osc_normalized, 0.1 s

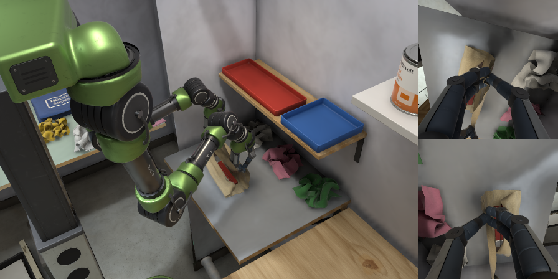R 517 -17 995, -1 0 -100, -100 6 1, 0, tips 0 -5 146, 12 4 147, -12 4 148. L 530 191 1007, 0 0 -100, 99 11 0, 0, tips 0 4 146, 12 -5 147, -12 -6 147. Base. Camera -50 -884 1997, 35 68 -64, 86 -50 -7

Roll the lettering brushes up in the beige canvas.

[-0.036, -0.005, 0.011, -0.003, 0.002, 0.016, 1.00, 0.000, 0.000, 0.000, 0.000, 0.000, 0.000, 0.000, 0.000, 0.000, -0.036, -0.002, 0.008, 0.000, 0.000, 0.000, 1.00, 0.000, 0.000, 0.000, 0.000, 0.000, 0.000, 0.000, 0.000, 0.000, 0.000, 0.000, 0.000]
